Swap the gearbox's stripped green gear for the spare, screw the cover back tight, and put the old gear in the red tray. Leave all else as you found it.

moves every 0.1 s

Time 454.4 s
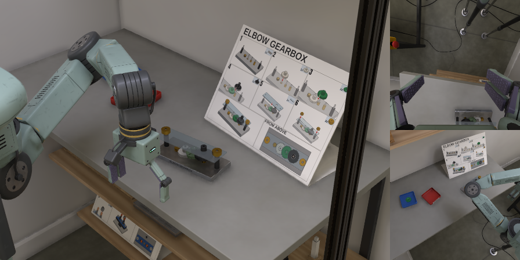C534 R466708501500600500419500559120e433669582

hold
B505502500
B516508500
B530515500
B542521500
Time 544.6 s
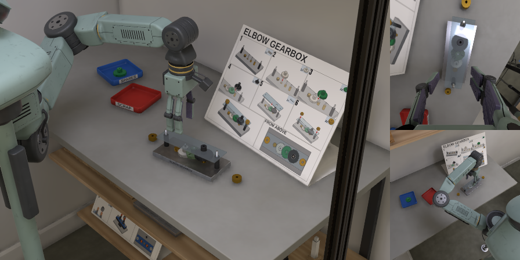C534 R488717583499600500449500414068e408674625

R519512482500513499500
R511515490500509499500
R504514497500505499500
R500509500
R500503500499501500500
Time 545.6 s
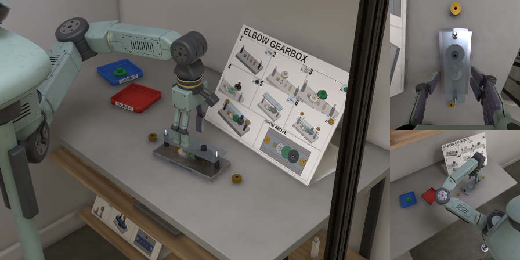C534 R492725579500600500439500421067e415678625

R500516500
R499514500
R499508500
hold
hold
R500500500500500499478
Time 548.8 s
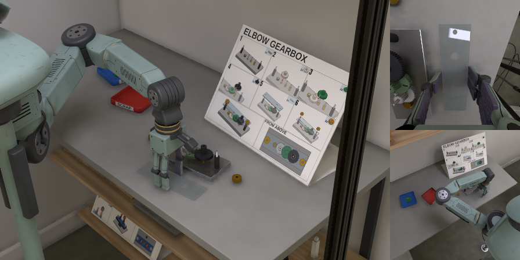C534 R478743557500600500439500421055e418682625

hold
R500501500500500500513
hold
hold
hold
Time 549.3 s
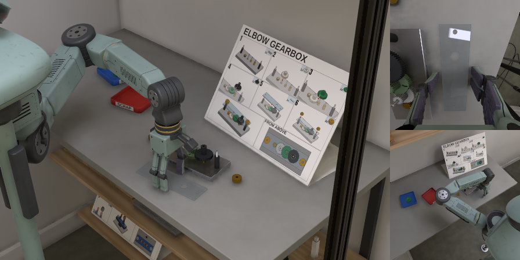C534 R478743557500600500439500421068e418682625

hold
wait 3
R500491501
R500480501
R501467501
R504458502500500501491
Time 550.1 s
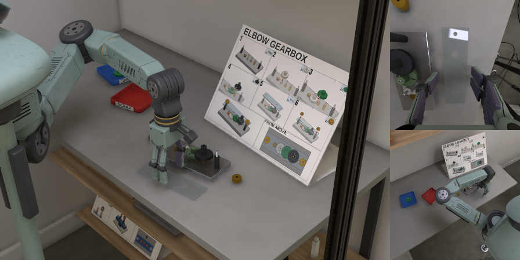C534 R478735558501600500439500421068e417678625

R511455507
R519457513500500500476
R530469521
R538486526500500500477
R539501527
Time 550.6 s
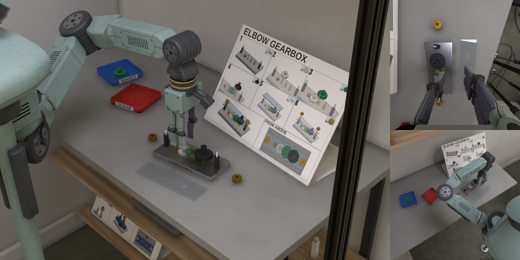C534 R488717564500600499439500421040e421672621

R534509524501500500500e517510497
R521515514
R508517505
R502511501
hold
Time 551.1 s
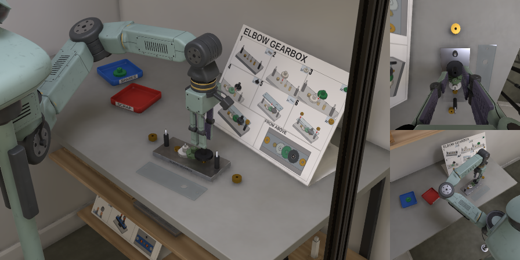C534 R500723572500600500439500421030e426676621

hold
hold
R500507501
R500514501
R500515500
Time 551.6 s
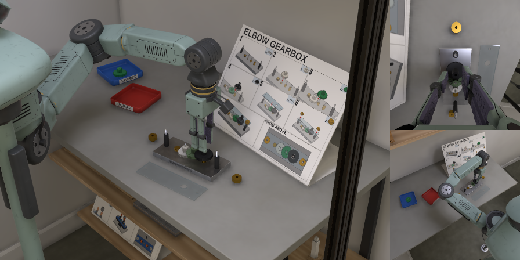C534 R500727573500600500439500421030e425677621

R499513500500500500477
R499508500
R500504500
hold
hold
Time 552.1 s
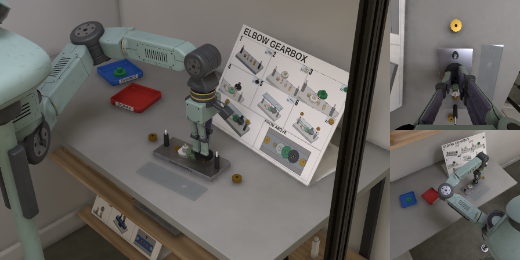C534 R500730573500600500439500421014e425679622

hold
R500493500
R500484500
R500478500
R500477502
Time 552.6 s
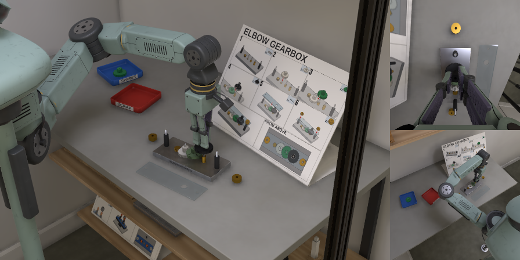C534 R500723573500600500439500421013e425676621

R500485513
R499493524
R498498529
R498500531
R498504538
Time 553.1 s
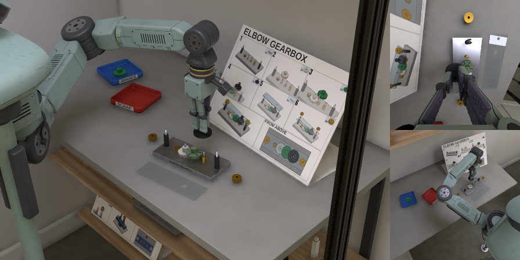C534 R500720586500600500439500421013e420676623

R497511545
R497523540
R498533530
R499533516
R500527506
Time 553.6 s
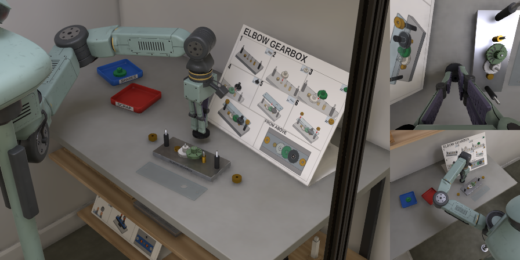C534 R499734602500600500439500421013e413684627

R500521502
R500514500
hold
R500501500
R500501500
hold
R500501500500500500516
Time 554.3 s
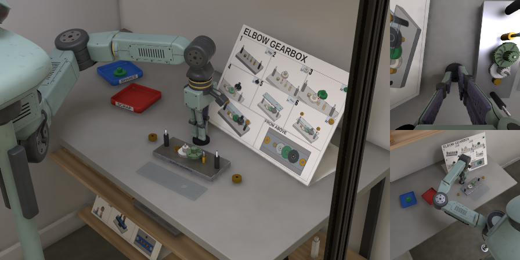C534 R499739603500600500439500421013e412687628

hold
hold
hold
hold
hold
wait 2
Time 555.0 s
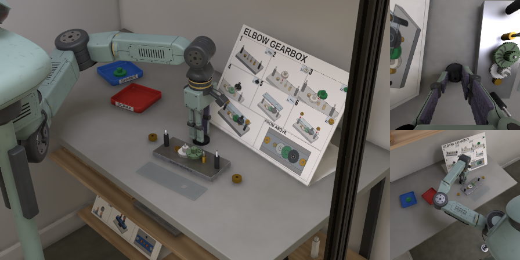C534 R499739603500600500439500421030e412687628

R500492500
R500484500
R500474500
R500469497
R497469482
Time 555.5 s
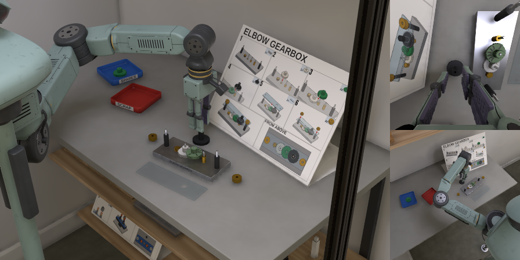C534 R499729602500600500439500421030e413682627

R494474466e506488496
R492485457
R492495455
R493506462
R495512471
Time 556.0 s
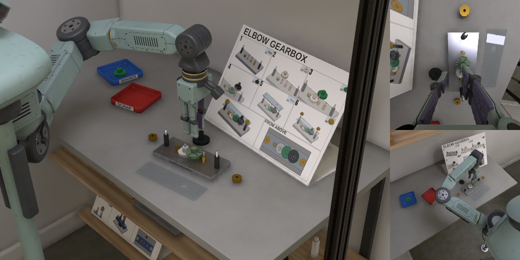C534 R495722582500600501439501421030e417677624

R497515484
R499515494
R500509499
R500503500
hold
hold
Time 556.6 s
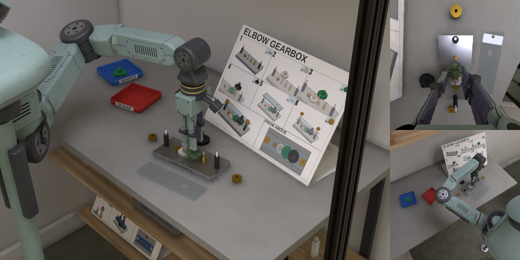C534 R494728577500600500439500421030e418679625

R500506500
R500512500
R500514500
R500511500500500500477
R500506500
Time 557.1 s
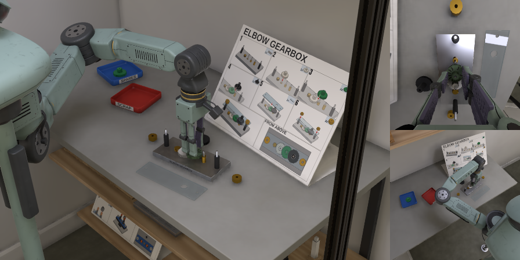C534 R494733577500600500439500421029e418681625

R500503500
hold
hold
hold
hold
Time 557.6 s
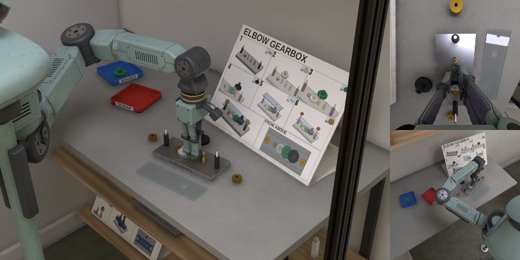C534 R494734577500600500439500421013e418682625

hold
R500493500
R500485500
R500479500
R499477502
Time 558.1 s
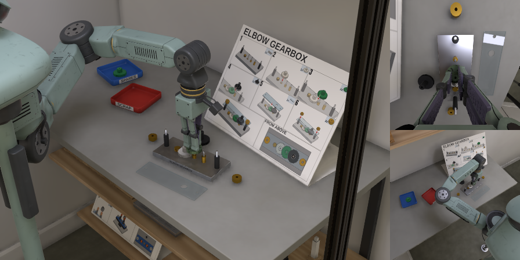C534 R494728577500600500439500421013e418679625

R493480512
R486484524
R480490536
R476497543e460498506
R473500546e455493503
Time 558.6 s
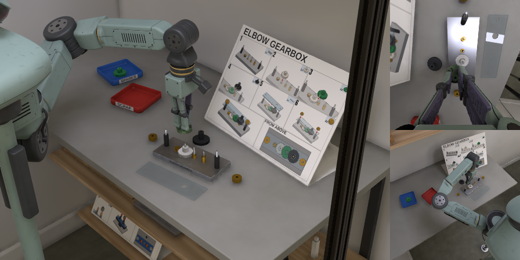C534 R486721592500600500439500421013e404677627

R473500546e458497502
R474500545
R474500546
R474500546
R474500546e468491494
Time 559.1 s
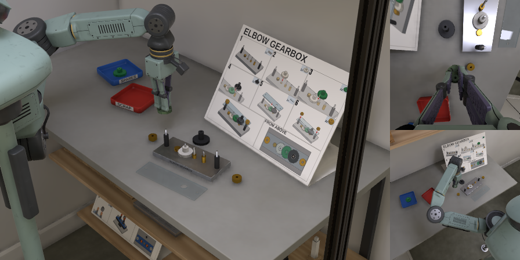C534 R473721614500600500439500421013e384679628

R475500545e471489493
R475500545e476498495
R474501546
R474500546
R473500546
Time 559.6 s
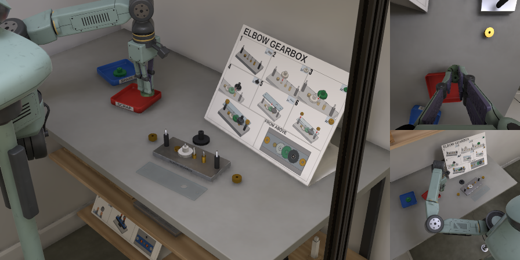C534 R458721642500600499439500421013e371678625

R475502543
R479511537
R484520528
R491523516
R497518506
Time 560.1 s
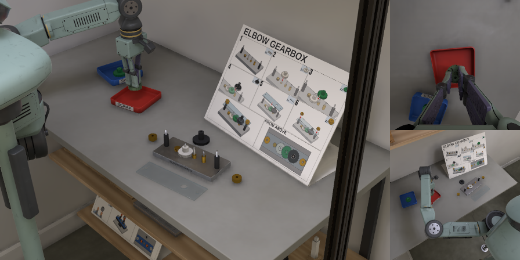C534 R448728659500600500439500421013e366683625

R500511500
hold
hold
hold
R500505500
R500512500
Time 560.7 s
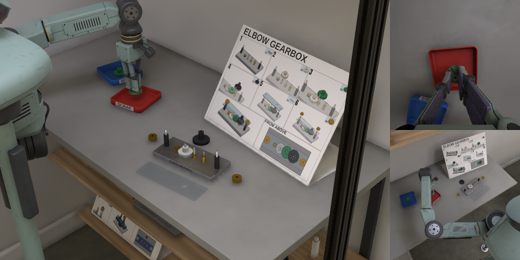C534 R448732659500600500439500421013e365685625

R500516500
R500516500
R500513500
R500509500
R500505500
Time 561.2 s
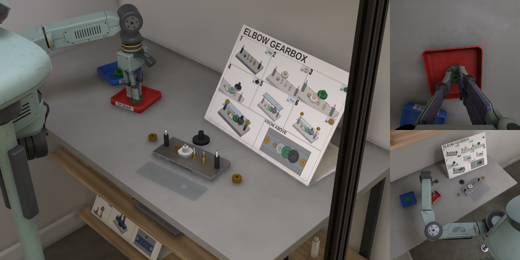C534 R448739659500600500439500421013e365688626

hold
hold
R500501500500500500517
hold
hold
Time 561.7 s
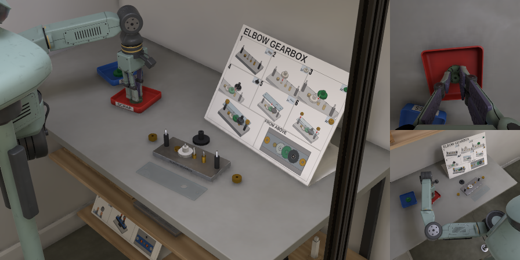C534 R448739659500600500439500421022e365688626

hold
hold
hold
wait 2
R500491500
R500482501
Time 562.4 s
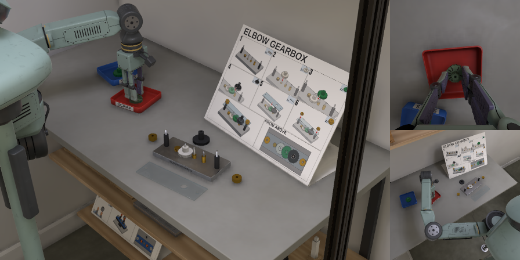C534 R448738659500600500439500421030e365688626

R497473508
R493470518
R487479531
R483491542
R481499547
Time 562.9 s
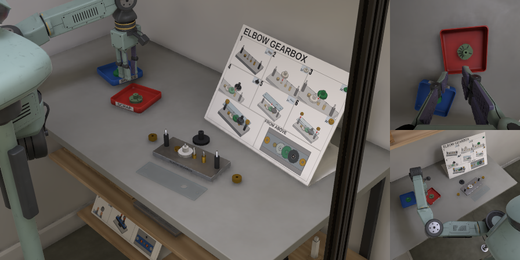C534 R442727674500600500439500421030e367683625

R481501547
R481501547
R481502547
R483506541
R486511533
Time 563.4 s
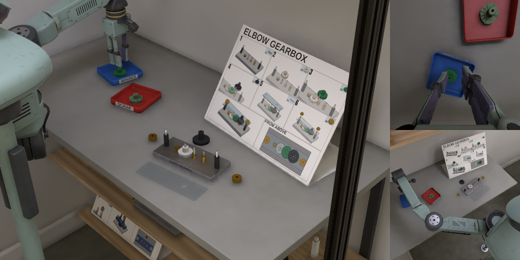C534 R432728698500600499439500421030e377684628

R492515521
R498515508
R500510502
R499505500
R500502500
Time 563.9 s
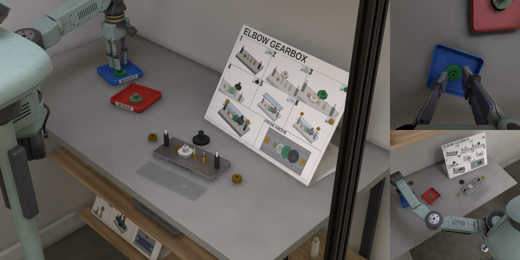C534 R431733701500600500439500421030e379686629

hold
hold
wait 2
R499506503
R498512506
R499514505
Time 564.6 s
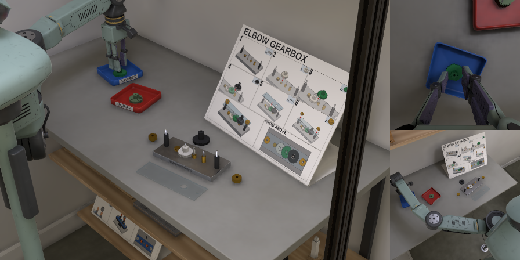C534 R431736703500600500439500421030e380688629

R500510502500500500477
R500506500
R500504500
hold
hold
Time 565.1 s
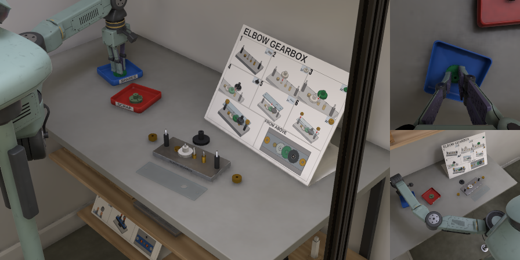C534 R431739703500600500439500421013e380689629

hold
hold
hold
R500490500
R500479499
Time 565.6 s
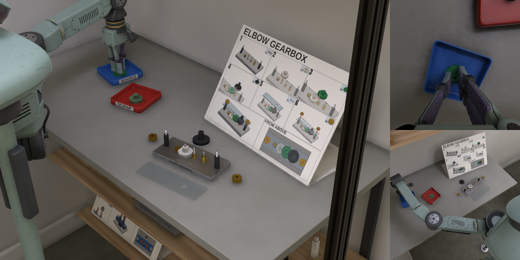C534 R431738703500600500439500421013e380689629

R502467496
R506461490
R512464477
R518473464
R522486456
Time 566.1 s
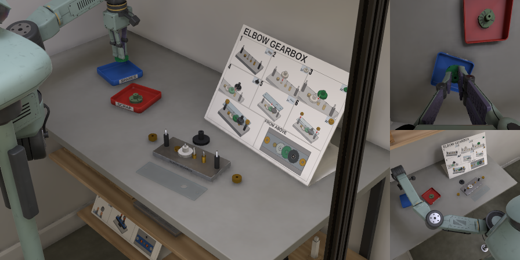C534 R436721694500600501439501421013e378680627

R525495451
R525499450
R524500452
R526501450
R526501450e499501500
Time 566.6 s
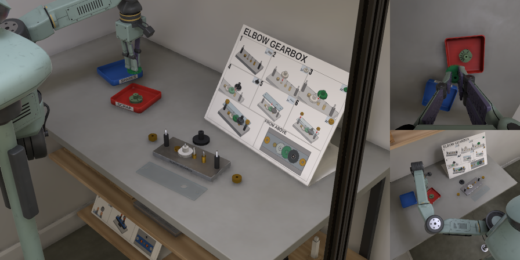C534 R449719667500600501439501421013e371678625

R525500451e503501501
R525500451
R525500451
R526500451
R526501450
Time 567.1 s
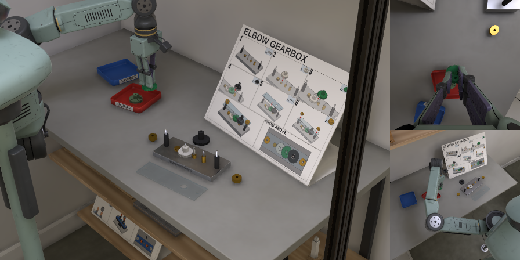C534 R462719641500600501439501421013e375676626

R525501452
R526500450
R525500451
R525500451
R525500452
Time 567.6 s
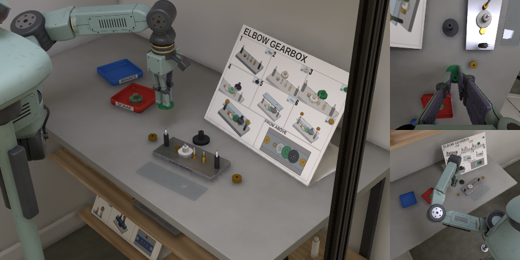C534 R475719614500600501439500421013e387672626

R525500451
R525500451
R525500451
R525501451
R523505455
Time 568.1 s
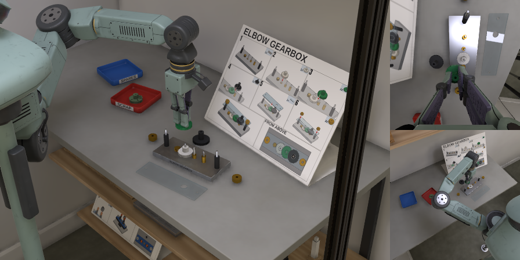C534 R489720588500600500439500421013e406667623

R519509463
R511513478
R504514492
R501510499
R500505500
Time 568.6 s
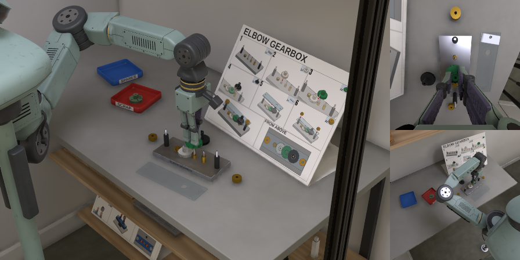C534 R494725577500600500439500421013e415668622

R500501500
hold
hold
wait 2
R500502501500502500500
R501504501500503500500
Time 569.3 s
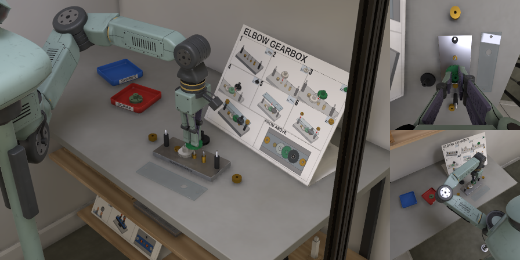C534 R494726578500600500437500422013e415669622

R501505500
R500504500
R499503500
R500503500
R500503500
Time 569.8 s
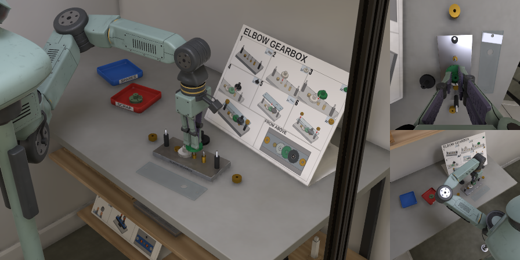C534 R494728577500600500437500423013e415670622

R500503500
hold
hold
hold
R500505500
R500510500
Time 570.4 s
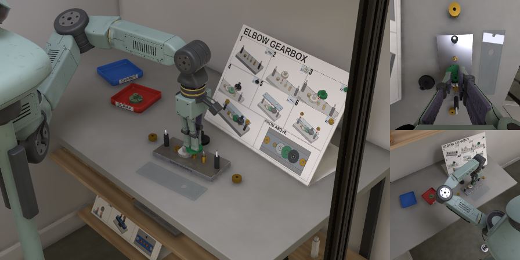C534 R494730577500600500437500423013e416670622

R500512500
R500511500
R500507500
hold
hold
R500500500500500500515
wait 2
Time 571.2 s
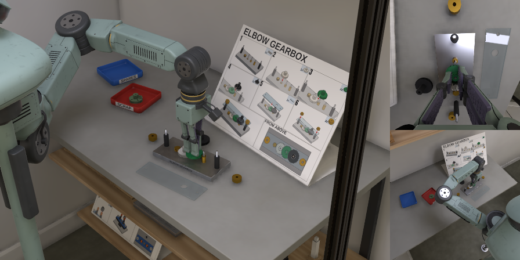C534 R494734577500600500437500423013e416672623

hold
hold
hold
hold
hold
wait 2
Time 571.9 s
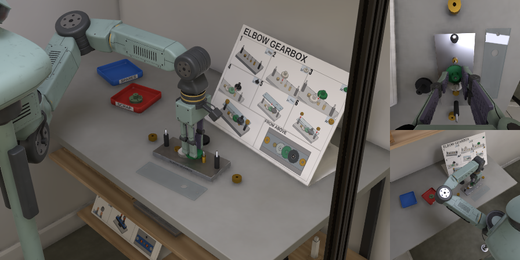C534 R494734577500600500437500423028e416672623

R500491500
R501481502
R502474513
R504473525500499500500
R507483539
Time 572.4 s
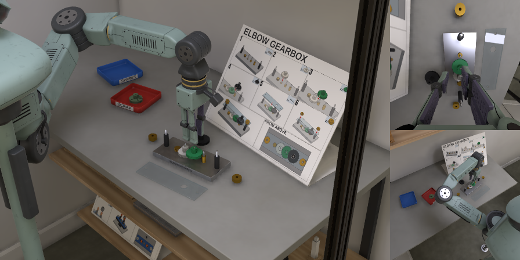C534 R495725581500600500437500422028e414669622

R509496547500499500503
R508511544500499500500
R506520535
R504522520501499500500
R502519507
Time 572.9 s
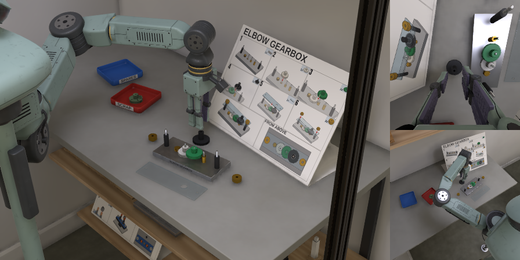C534 R499729603500600499439499421031e411674625

R500511500
R499504499
hold
R500500500
hold
hold
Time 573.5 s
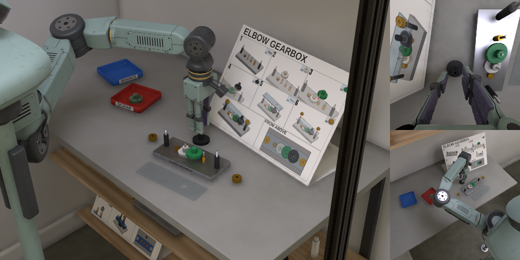C534 R499732603500600500439500421031e411675625

R500507500
R500514500
R501515500
R501512500500500500476
R500508500
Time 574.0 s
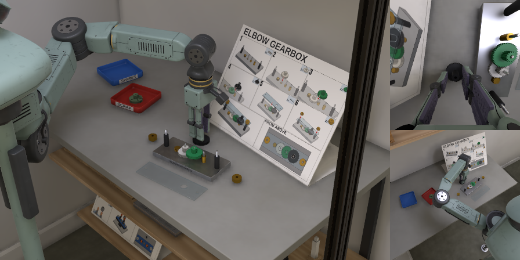C534 R499738603500600500439500421029e412678626

R500504500
hold
hold
R500500500
hold
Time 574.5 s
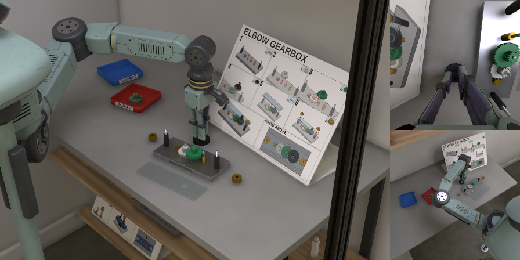C534 R499739603500600500439500421014e412678626

hold
hold
R500491500
R500481499
R500469496
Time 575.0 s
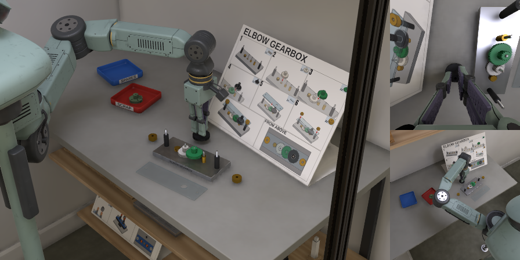C534 R499733602500600500439500421013e411676625

R500462491
R501463478
R502469466
R503480455
R503493452
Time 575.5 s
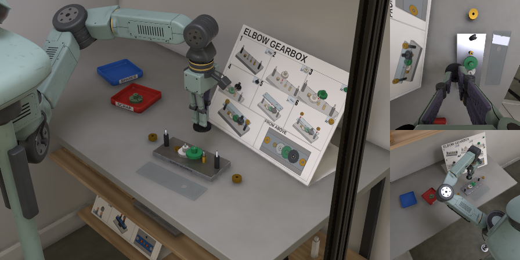C534 R499718589500600501439500421013e416667621

R503504455
R502510463e518509498
R501514477e515522504
R501515492
R500510499
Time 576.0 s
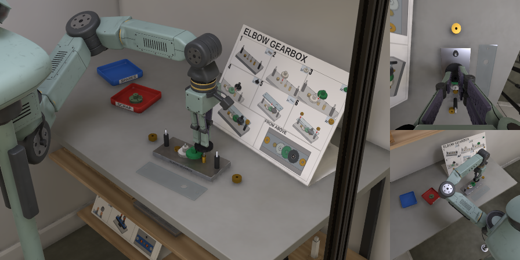C534 R500723573500600500439500421013e424671620

R500504500
R500501500
hold
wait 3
R500502500
R500504499
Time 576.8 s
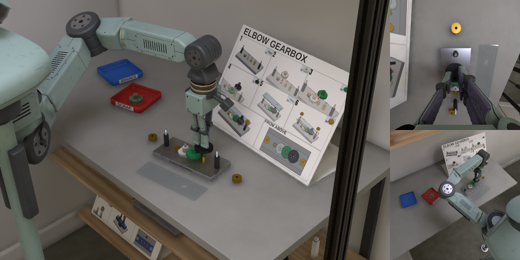C534 R500724573500600500439500421013e424672620

R500505499
R500504500
R500503501
R500503500
R500503500
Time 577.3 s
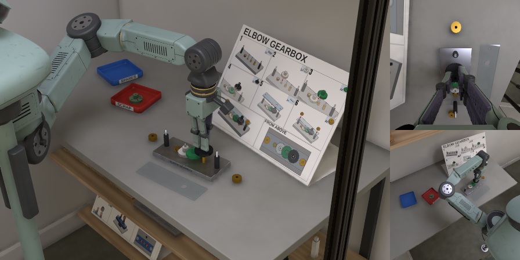C534 R500726573500600500439500421013e424673620

R500502500
R500501500
hold
hold
R500503500
R500505500
